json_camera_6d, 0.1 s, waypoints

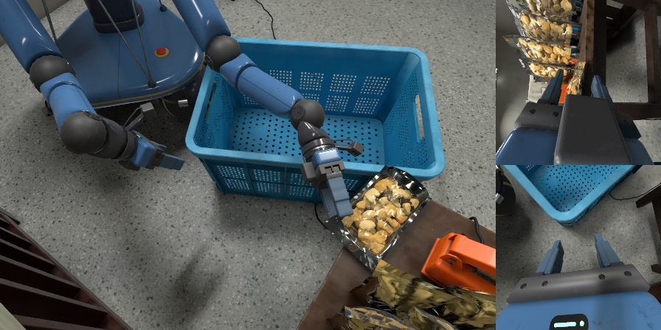R -189 -19 790, 49 17 86, 73 46 -51, 60. L 181 96 651, 22 91 -35, 0 36 93, 56. Camera 1042, -4 -50 -87
{"right": {"position": [-0.189, -0.019, 0.790], "rotation": [0.484, -0.870, -0.097, 0.728, 0.461, -0.507], "gripper": 0.060}, "left": {"position": [0.181, 0.096, 0.651], "rotation": [-0.975, 0.210, -0.077, 0.003, 0.359, 0.933], "gripper": 0.056}}

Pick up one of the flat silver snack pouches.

{"right": {"position": [-0.189, -0.019, 0.790], "rotation": [0.482, -0.871, -0.091, 0.733, 0.458, -0.503], "gripper": 0.060}, "left": {"position": [0.180, 0.096, 0.652], "rotation": [-0.958, 0.269, -0.102, 0.002, 0.360, 0.933], "gripper": 0.056}}
